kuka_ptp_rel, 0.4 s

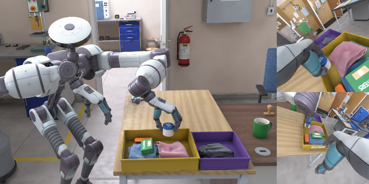R joints 150 70 -97 134 77 -70 61, 616 -206 185, -1 10 -99, 99 16 0, 100, tips 21 -2 153, 30 118 155, 6 119 155. L joints 133 26 -96 99 52 -96 102, 848 36 98, 11 6 -99, -85 -51 -13, 46, tips 21 -25 153, 30 -92 155, 6 -91 155. Torso joints 274. Base. Camera 1523 -931 757, -62 69 -37, 75 66 -3

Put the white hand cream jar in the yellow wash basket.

R: GRIP(100.7)
L: PTP_REL {A1 -0.14, A2 -0.07, A3 -0.97, A4 0.05, A5 -0.20, A6 0.71, A7 0.74}
L: GRIP(30.9)
